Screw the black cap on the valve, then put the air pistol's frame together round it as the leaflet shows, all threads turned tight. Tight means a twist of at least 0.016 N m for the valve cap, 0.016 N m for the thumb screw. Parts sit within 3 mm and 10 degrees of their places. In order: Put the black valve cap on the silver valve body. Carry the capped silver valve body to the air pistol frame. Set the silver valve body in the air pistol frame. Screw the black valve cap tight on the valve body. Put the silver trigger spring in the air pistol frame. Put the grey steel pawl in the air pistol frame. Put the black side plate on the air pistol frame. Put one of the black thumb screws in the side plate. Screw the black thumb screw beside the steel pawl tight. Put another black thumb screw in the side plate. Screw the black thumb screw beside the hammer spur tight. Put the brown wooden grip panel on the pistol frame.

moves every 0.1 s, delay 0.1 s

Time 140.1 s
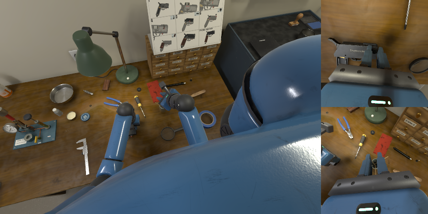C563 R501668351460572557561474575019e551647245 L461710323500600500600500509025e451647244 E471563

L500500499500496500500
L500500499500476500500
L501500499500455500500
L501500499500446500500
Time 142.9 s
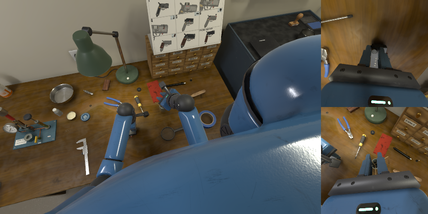C563 R501668351460572557561474575019e551647245 L462711323500600500509500400025e451647244 E471563

hold
hold
L500500500500504500496
L500500500500524500500
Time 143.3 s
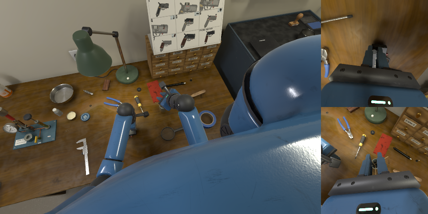C563 R501668351460572557561474575019e551647245 L462711323500600500508500400015e451647244 E471563

L500500500500545500500
L500500500500554500500
L500500500500555500500
L500500500500555500500
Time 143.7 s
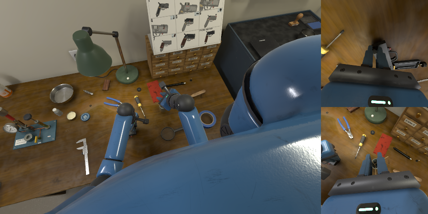C563 R501668351460572557561474575019e551647245 L462711323500600500444500417015e451647244 E471563

L500500500500556500500
L500500500500556500500
L500500500500556500500
L500500500500556500500
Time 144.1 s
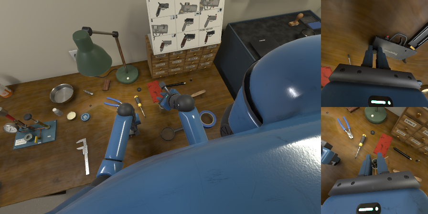C563 R501668351460572557561474575019e551647245 L461711323500600500401500487015e451647244 E471563

L500500500500556500500
L500500500500556500500
L501500500500556500500
L501500500500556500500
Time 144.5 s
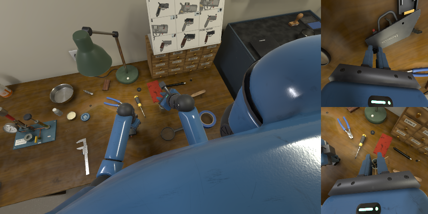C563 R501668351460572557561474575019e551647245 L461711323500600500419500559015e451647244 E471563

L501500500500556500500
L500500500500556500500
L500500500500556500500
L500500500500556500500
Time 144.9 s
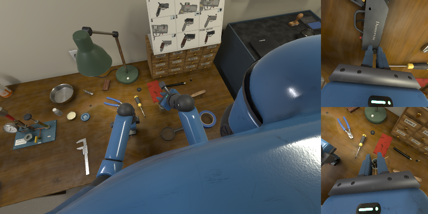C563 R501668351460572557561474575019e551647245 L462711323500600500491500600015e451647244 E471563

L500500500500556500500
L500500500500556500500
L500500500500556500500
L500500499500556500500
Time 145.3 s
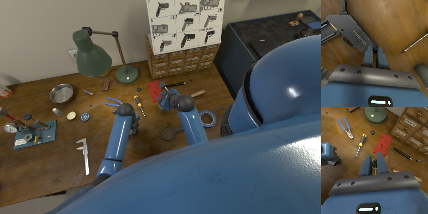C563 R501668351460572557561474575019e551647245 L461711323500600500577500564015e451647244 E471563

L500500499500552500500
L500500500500532500500
L500500500500511500500
hold
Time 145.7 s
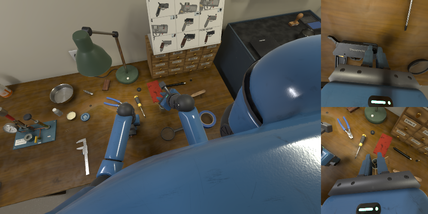C563 R501668351460572557561474575019e551647245 L461711323500600500600500509015e451647244 E471563

hold
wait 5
L500500499500500500510
hold
hold
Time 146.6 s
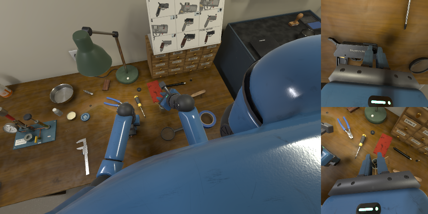C563 R501668351460572557561474575019e551647245 L462711323500600500600500509015e451648243 E471563

L500500500
L500500500500487500500
L500500500500463500500
L500500500500447500500
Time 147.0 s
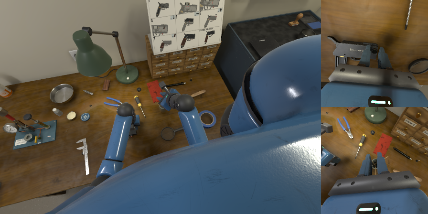C563 R501668351460572557561474575019e551647245 L462711323500600500599500517025e451648243 E471563

L500500500500442500500
L500499500500441500500
L500499500500441500500
L500500500500441500500
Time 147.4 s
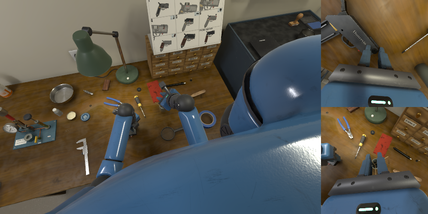C563 R501668351460572557561474575019e551647245 L462711323500600500543500590025e451648243 E471563

L500500500500441500500
L500500500500441500500
L500500500500442500500
L500500500500442500500
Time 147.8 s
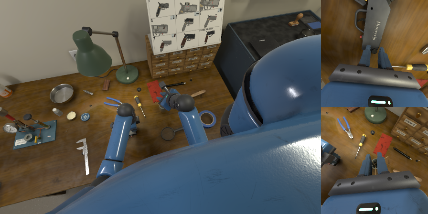C563 R501668351460572557561474575019e551647245 L461711323500600500456500590025e451648243 E471563

L500499500500441500500
L500499500500441500500
L500500500500441500500
L500500500500442499500
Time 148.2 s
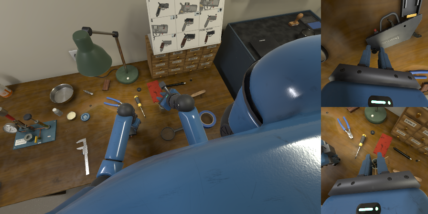C563 R501668351460572557561474575019e551647245 L461711323500600500402500521025e451647244 E471563

L500500500500441499500
L500500500500441500500
L500500500500441500500
L500499500500441500500
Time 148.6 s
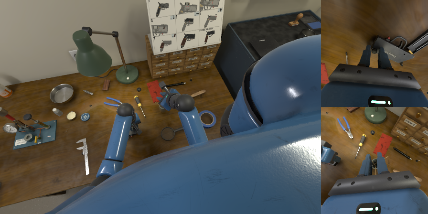C563 R501668351460572557561474575019e551647245 L462711323500600500423500437025e451647244 E471563

L500499500500441500500
L500500500500442500500
L500500500500442500500
L500500500500441500500
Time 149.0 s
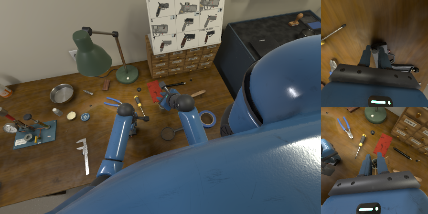C563 R501668351460572557561474575019e551647245 L461711323500600500490500400025e451647244 E471563

L500500500500441500500
L500500500500442500500
L500499500500442500500
L500499499500455500500
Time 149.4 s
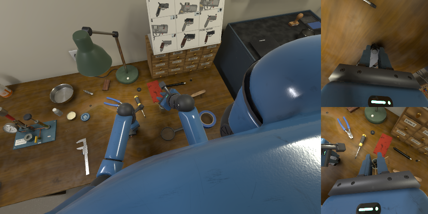C563 R501668351460572557561474575019e551647245 L461711323500600500579500439025e451647244 E471563

L500500499500478500500
L500500500500494500488
hold
hold
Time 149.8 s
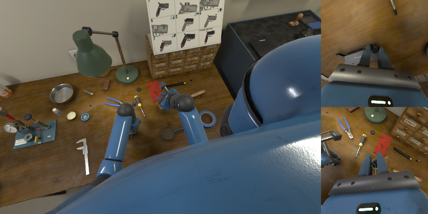C563 R501668351460572557561474575019e551647245 L461711323500600500594500466024e451647244 E471563

hold
L500500500500514500496
L500500500500538500500
L500500500500553500500
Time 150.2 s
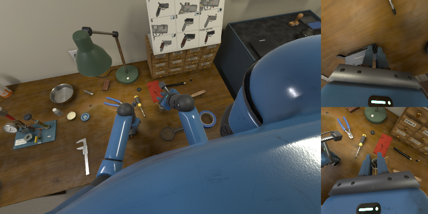C563 R501668351460572557561474575019e551647245 L461711323500600500591500457015e451647244 E471563

L500500500500558500500
L500500500500559500500
L500500500500559500500
L500500500500558500500
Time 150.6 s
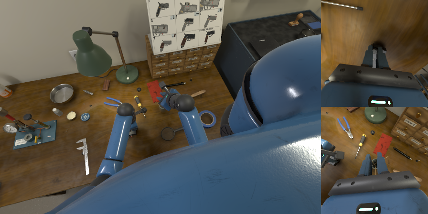C563 R501668351460572557561474575019e551647245 L461711323500600500516500401015e451647244 E471563

L500500500500558500500
L500500500500559500500
L500500500500559500500
L500500500500558500500
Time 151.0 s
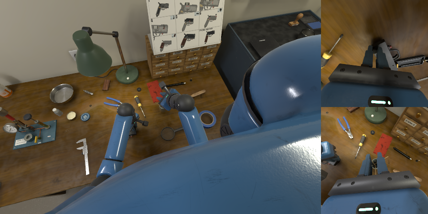C563 R501668351460572557561474575019e551647245 L461711323500600500433500426015e451647244 E471563

L500500500500558500500
L500500500500559500500
L500500500500559500500
L500500500500558500500
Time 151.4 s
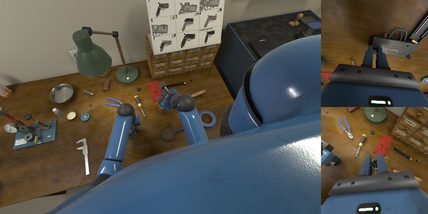C563 R501668351460572557561474575019e551647245 L461711323500600500400500506015e451647244 E471563

L500500500500559500500
L500500500500559500500
L500500500500558500500
L500500500500559500500
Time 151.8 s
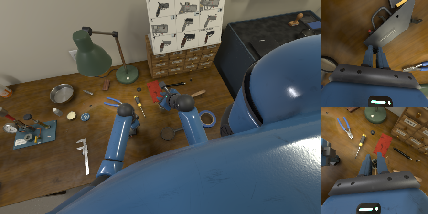C563 R501668351460572557561474575019e551647245 L461711323500600500442500582015e451647244 E471563

L500500500500559500500
L500500500500558500500
L500500500500559500500
L500500500500559500500
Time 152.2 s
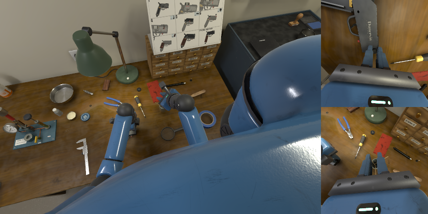C563 R501668351460572557561474575019e551647245 L461711323500600500528500596015e451647244 E471563

L500500500500559500500
L500500500500559500500
L500500500500559500500
L500500500500545500500
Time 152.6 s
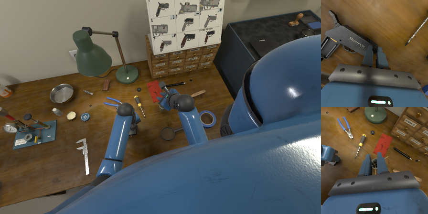C563 R501668351460572557561474575019e551647245 L461711323500600500593500537015e451647244 E471563

L500500500500521500500
hold
hold
L500500500500500500510
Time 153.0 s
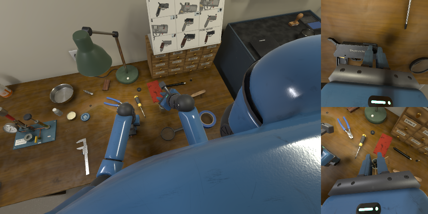C563 R501668351460572557561474575019e551647245 L461711323500600500600500508015e451647244 E471563

hold
hold
hold
L500500500501496500500
L500500500500475500500
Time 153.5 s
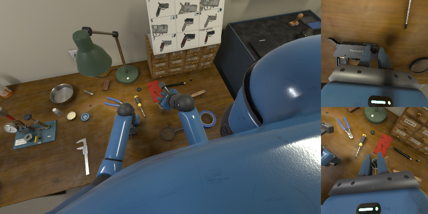C563 R501668351460572557561474575019e551647245 L461711323500600500600500509025e451647243 E471563

L500500499500453500500
L500499500500443500500
L500500500500441500500
L500500500500441500500
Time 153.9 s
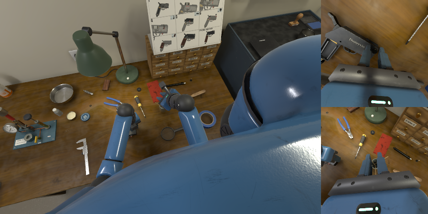C563 R501668351460572557561474575019e551647245 L461711323500600500570500571025e451648244 E471563

L500500500500442500500
L500499500500442500500
L500499500500441500500
L500500500500441500500
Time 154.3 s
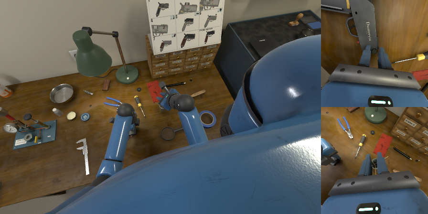C563 R501668351460572557561474575019e551647245 L461711323500600500488500599025e451648243 E471563

L500500500500441500500
L500500500500441500500
L500500500500441500500
L500500500500441499500
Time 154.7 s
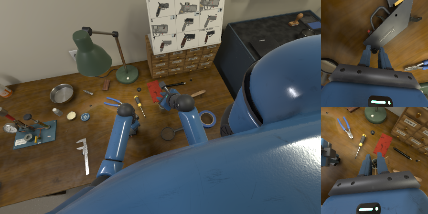C563 R501668351460572557561474575019e551647245 L461711323500600500415499552025e451647244 E471563

L500499500500442499500
L500499499500441500500
L500500500500441500500
L500500500500442500500
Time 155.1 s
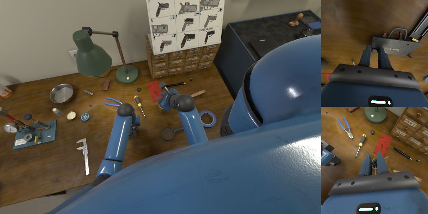C563 R501668351460572557561474575019e551647245 L461711323500600500406500466025e451648243 E471563

L500500500500441500500
L500500500500441500500
L500500500500441500500
L500499500500442500500
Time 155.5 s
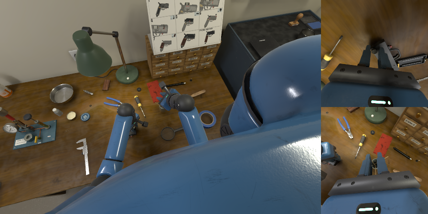C563 R501668351460572557561474575019e551647245 L461711323500600500468500405025e451647244 E471563

L500499500500442500500
L500500500501441500500
L500500500501441500500
L500500499500441500500
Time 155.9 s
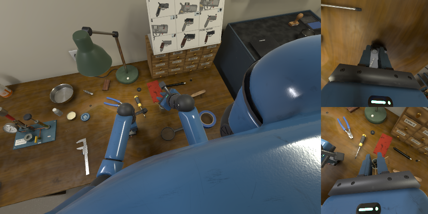C563 R501668351460572557561474575019e551647245 L461711323500600500554500416025e451648243 E471563

L500500500500445500500
L500500500500466500500
L500499500500489500489
hold
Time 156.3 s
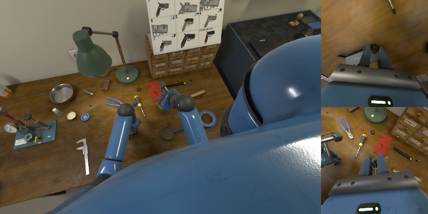C563 R501668351460572557561474575019e551647245 L461711323500600500594500465025e451647244 E471563

hold
hold
hold
hold
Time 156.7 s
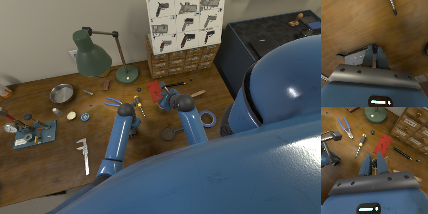C563 R501668351460572557561474575019e551647245 L461711323500600500594500465015e451647244 E471563

L500500500500504500500
L500500500500525500500
L500500500500547500500
L500500500500557500500
